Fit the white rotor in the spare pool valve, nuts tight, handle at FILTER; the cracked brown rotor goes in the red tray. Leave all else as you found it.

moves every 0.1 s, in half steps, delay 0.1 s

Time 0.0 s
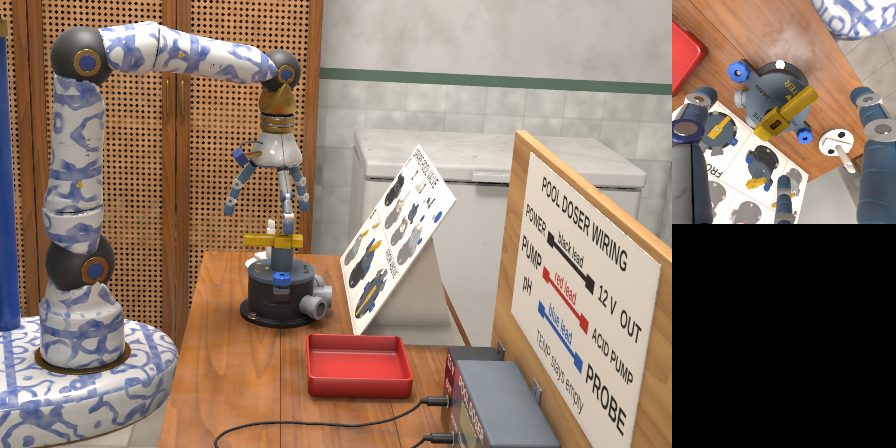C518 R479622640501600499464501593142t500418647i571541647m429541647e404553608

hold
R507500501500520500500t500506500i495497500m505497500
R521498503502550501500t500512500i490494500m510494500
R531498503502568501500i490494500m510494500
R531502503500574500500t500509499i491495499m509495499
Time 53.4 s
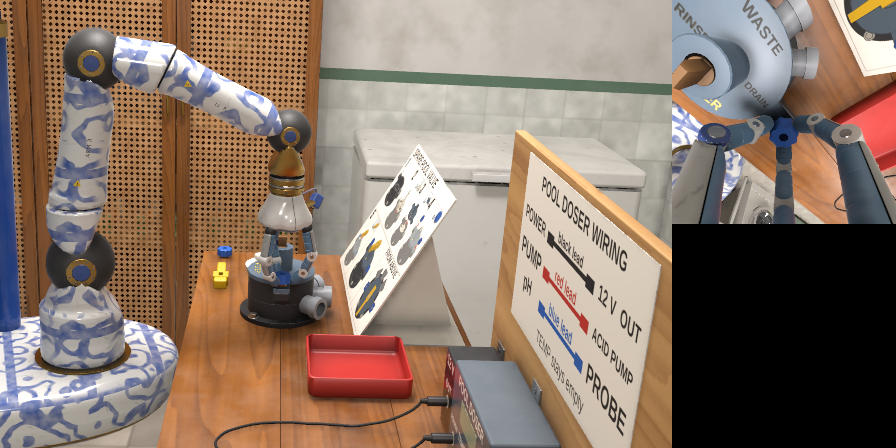C518 R485643619500600500553500415025t500479646i517509646m482510646e409553610

R500498500501392498500
R498498499501392498500
R498498499500390500500
R501498498500392500500
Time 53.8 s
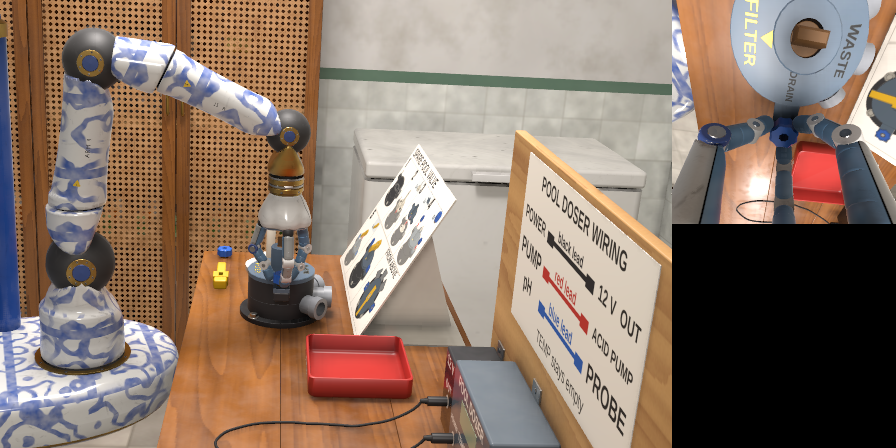C518 R485643620500600500598500480025t500479646i517509646m483510646e408553610

R501498498500392500500
R500498500500392500500
R500498500501390498500i483492491
R501498498501392498500
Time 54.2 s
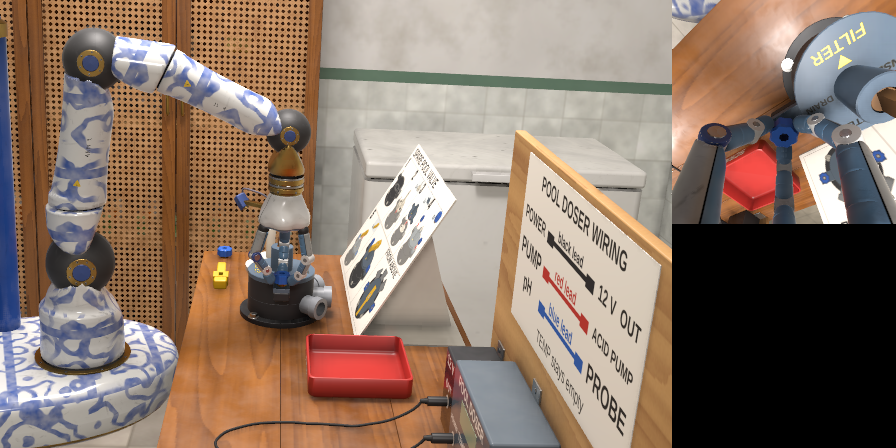C518 R485643619500600500581500558025t500479646i517509646m483510646e408553610

R500498500500392500500
R500498500500390500500
R500498500501392498500
R500498500501392498500
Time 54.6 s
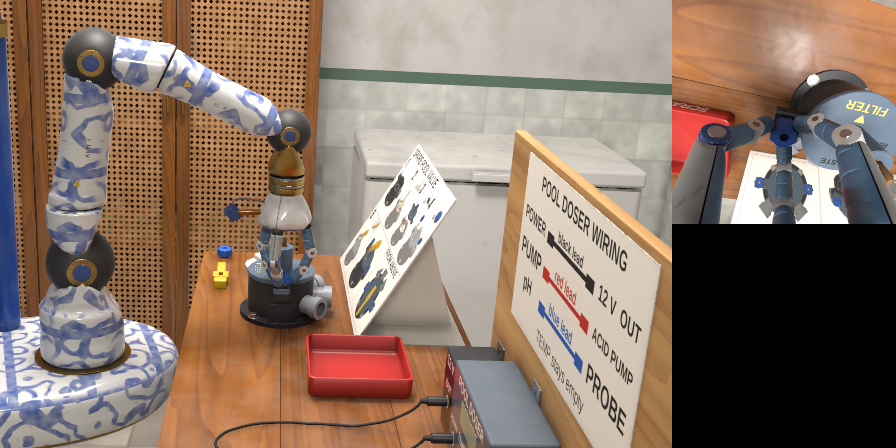C518 R485643619500600500513500599025t500479646i517510646m482510646e408553610

R500498500498390499500
R500498500498390499500
R500498500500392500500t500510496i486492493m514493493
R500498500500392500500t500504498i494497497m506497497
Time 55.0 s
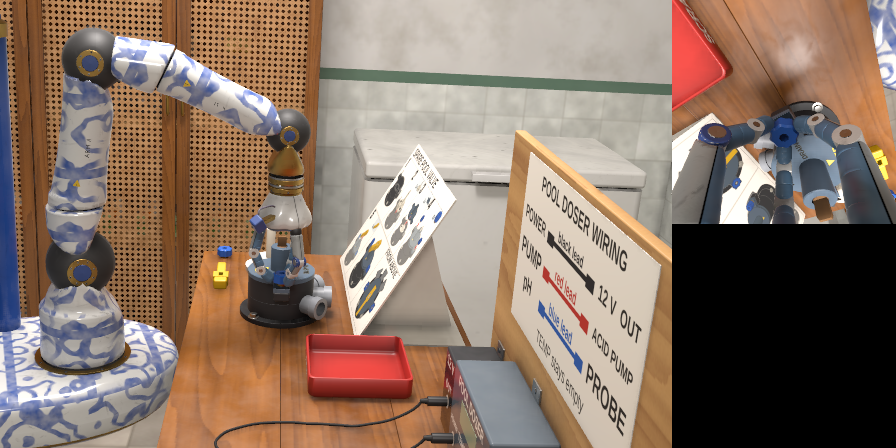C518 R485643619500600500435500576025t500479646i517510646m482510646e408553610

R500498500501394498500t500499500i501500500m500501500
R500498500501428498500t500499500i501501500m499501500
R500500500500472500500t500498500i501501500m499501500
R500500500t500498500i502501500m499501500
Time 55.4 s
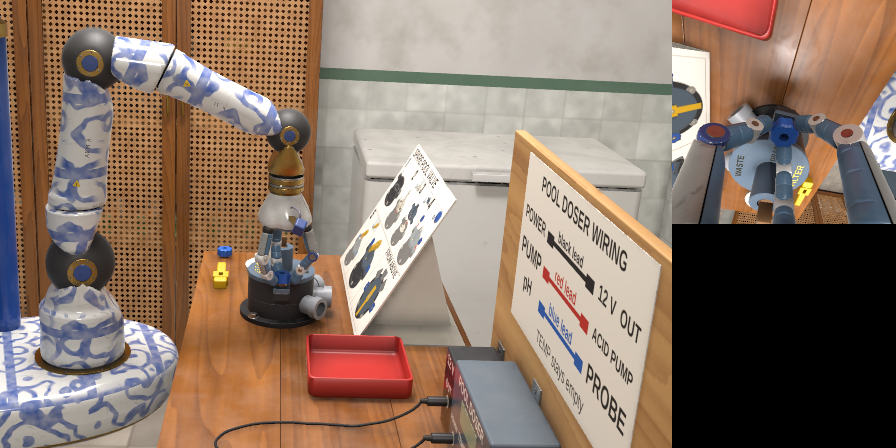C518 R485643619500600500401500516028t500478646i519511647m481511647e408553610

Rt500496500i503501500m497502500
Rt500498500
Ri503502500m497502500
R500500500500524500500t500499500
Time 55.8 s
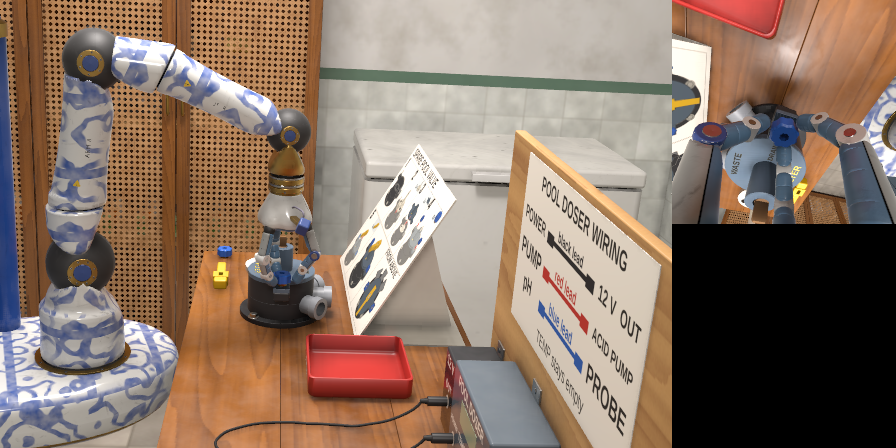C518 R485643619500600500401500513034t500474646i521512647m478512647e408553610

R500500500500568500500i502501500
R500500500500596500500
R500498500499604502500
R500498500499606502500
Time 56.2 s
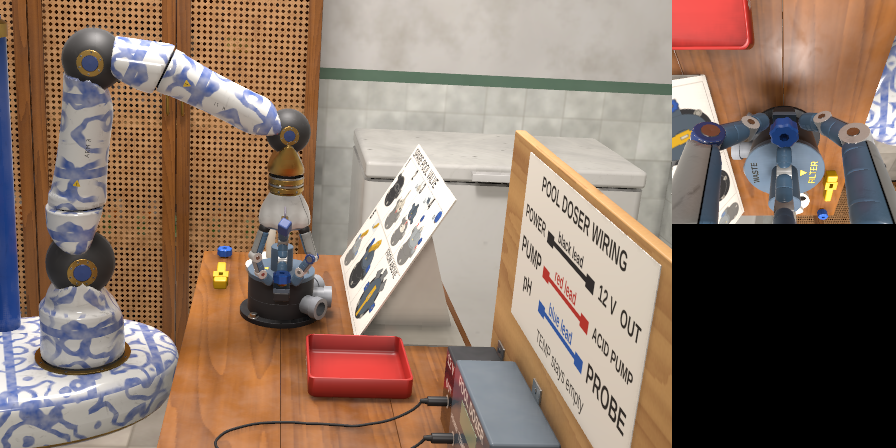C518 R485643619500600500416500554038t500473646i523514647m477514647e408553610

R500500500500606500500
R500500500500606500500
R500500500502604501500
R500500500502606501500
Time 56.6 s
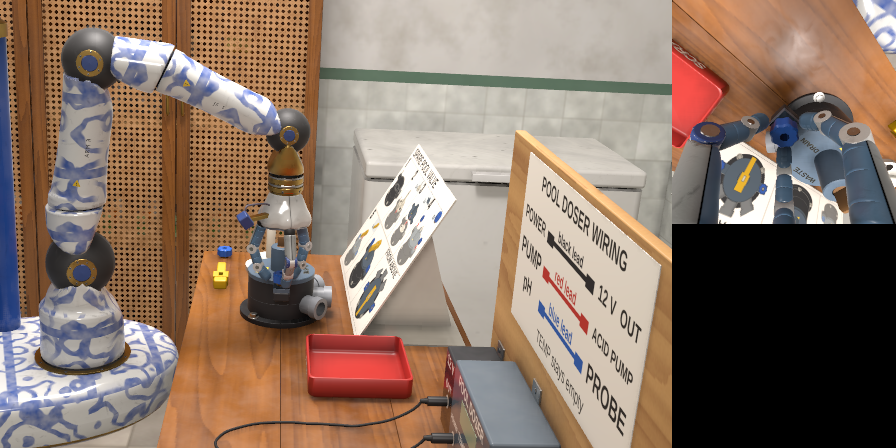C518 R485643619500600500480500598038t500473646i523514647m477514647e408553610

R500500500499606502500
R500500500499606502500
R500500500500606500500
R500498500500606500500
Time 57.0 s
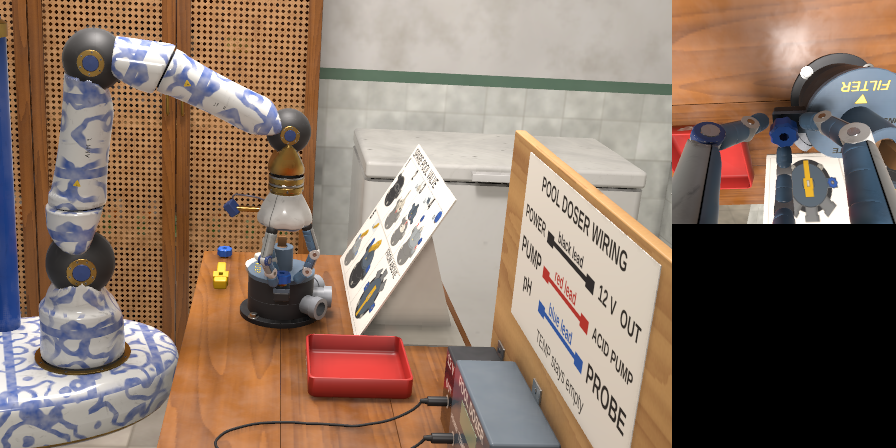C518 R485643619500600500557500582038t500473646i523514647m477514647e408553610

R500498500500606500500
R500500500502606501500
R500500500502606501500
R500500500499606502500
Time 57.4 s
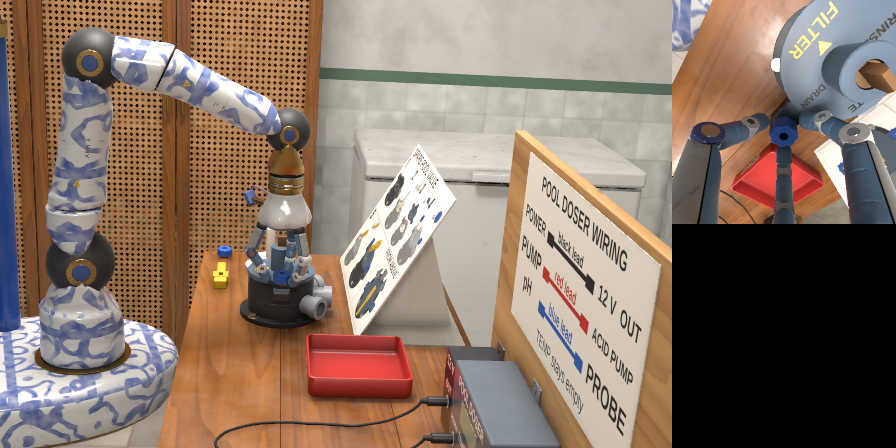C518 R485643619500600500599500516038t500473646i523514647m477514647e408553610

R500500500499606502500
R500500500500606500500
R500500500500606500500
R500500500500606500500t500504501i495497500m505497500
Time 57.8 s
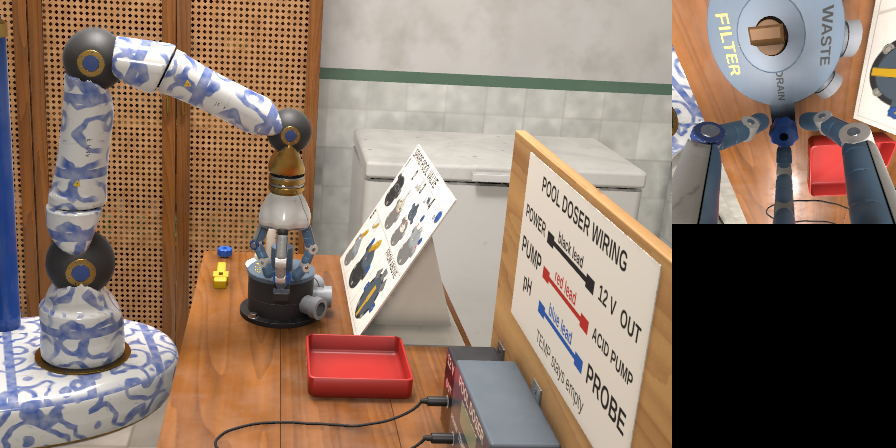C518 R485643619500600500580500440038t500473646i523514647m477514647e408553610

R500500500500606500500
R500498500500582500500t500504500
R500498500500540500500t500506500i495497500m505497500
Rt500506500i495497500m501499500
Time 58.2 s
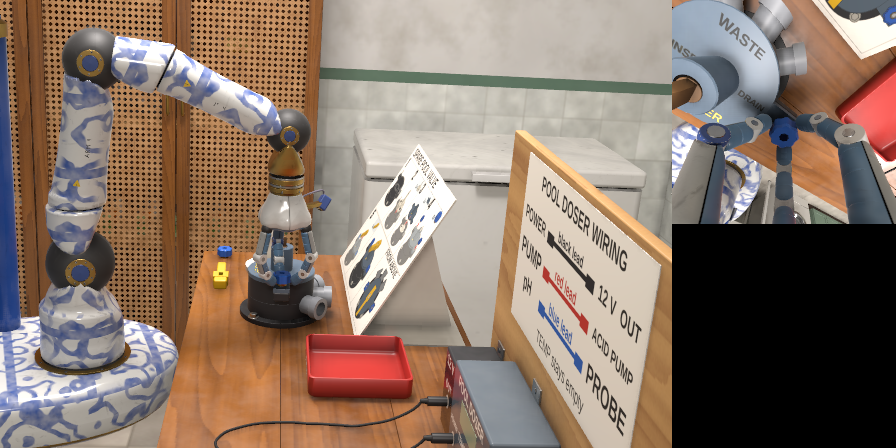C518 R485643620500600500519500402030t500477647i520511647m481512647e408553610

Rt500503500i499500499
Rt500504497i493496496m508494496
R498502499500476500500t500508495i488493493m513491493
R498500499500436500500t500509495i487492493m514491493
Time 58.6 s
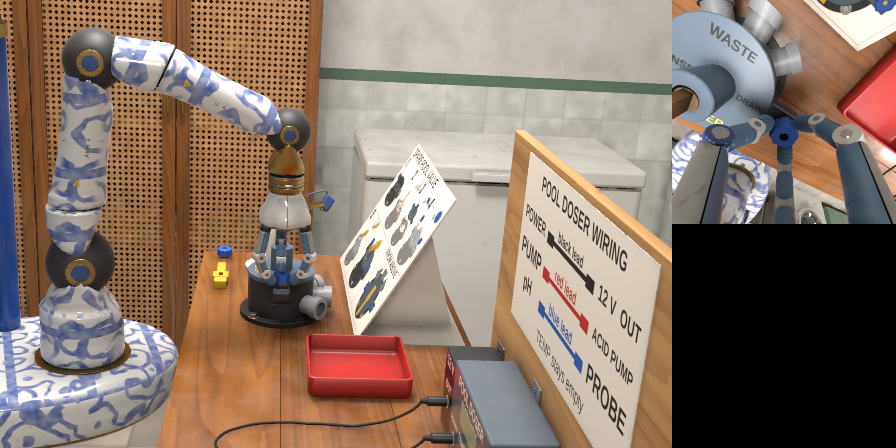C518 R485643620500600500514500401027t500479647i519511647m481512647e408553610

R500498500500410500500i488493494
R500498500500400500500t500510495i486492493m514492493
R500498500500398500500t500511495i485491492m515491492
R500498500501400498500t500513494i484490491m517490491
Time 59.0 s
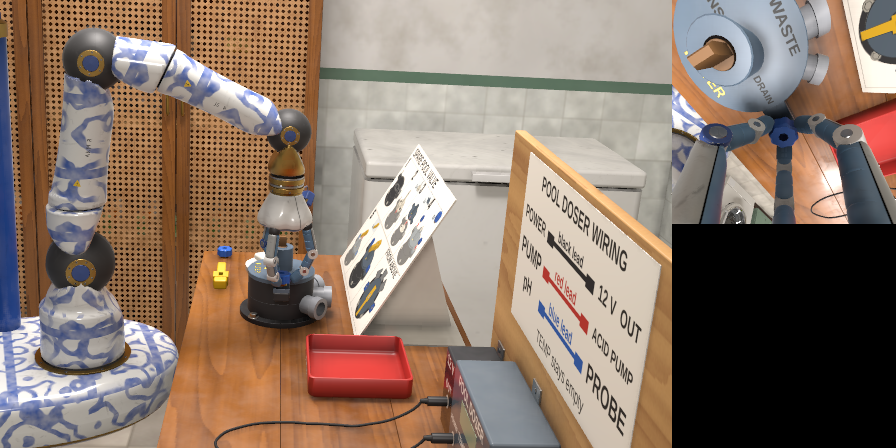C518 R485643619500600500568500427025t500480646i518510646m482511647e408553610

R498498499501400498500
R498498499500400500500i484490492
R500498500500400500500
R500498500500398500500
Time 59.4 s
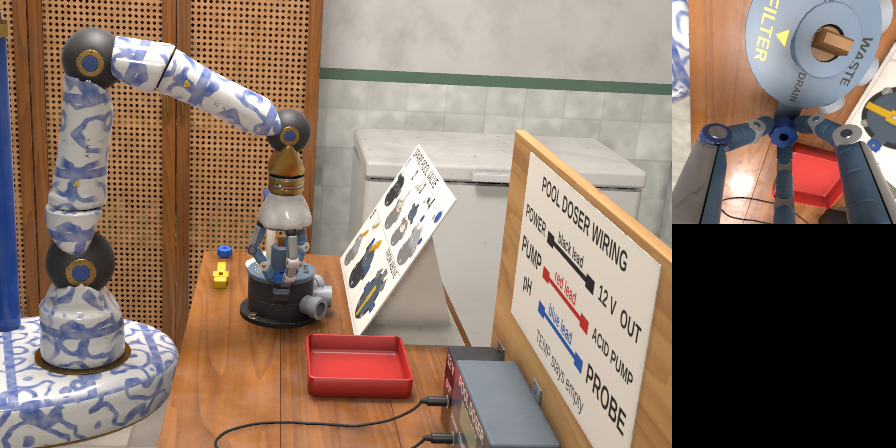C518 R485643619500600500600500494025t500480646i517510646m483511647e408553610

R498498499500398500500
R498498499500398500500
R498498499501400498500
R501498498501400498500
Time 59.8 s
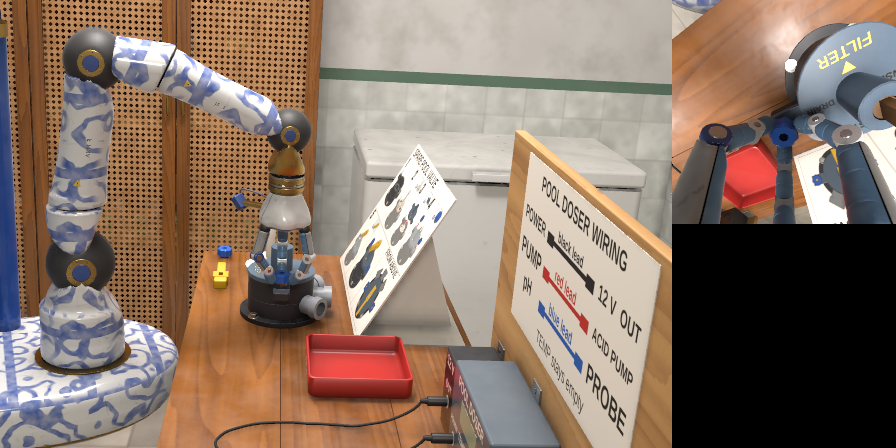C518 R485643620500600500576500565025t500480646i517511646m483511647e408553610

R501496498500398500500
R501496498500398500500
R500496500500400500500
R500498500500400497500
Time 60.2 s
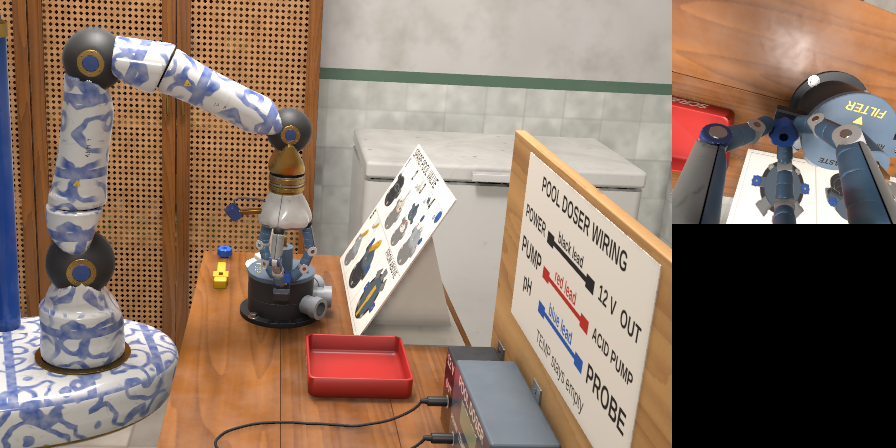C518 R485642619500600500510500600024t500480646i517510646m483511647e408553610

R500498500501400498500
R498496499500400500500t500512495i484489491
R500498500500422500500
R500498500500462500500
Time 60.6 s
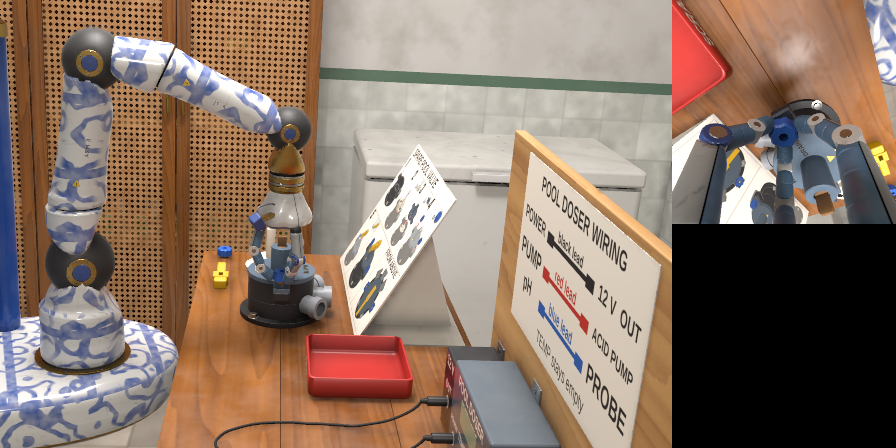C518 R485642619500600500438500579024t500480646i517510646m483511647e408553610

R500500500
Rt500511496i486491493m514491493
Rt500509496i489493494m511493494
R500492500
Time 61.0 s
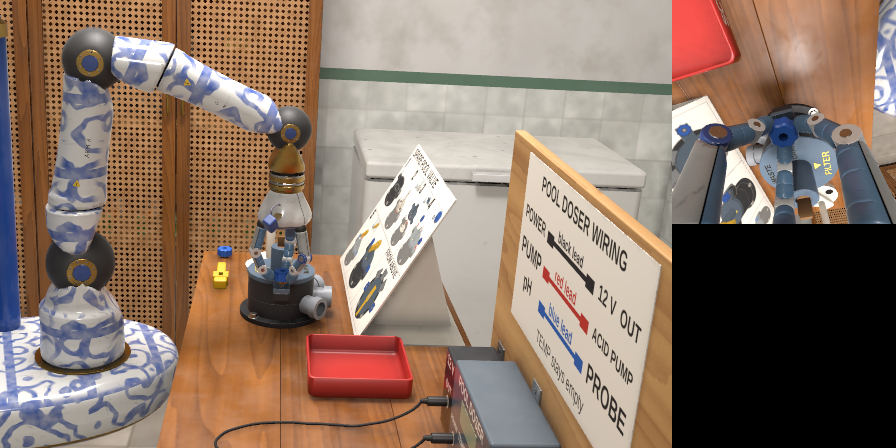C518 R485642619500600500426500567025t500479646i518510646m483511646e408553610

R500478500
R500468500
R500464500
R493472484500508500500
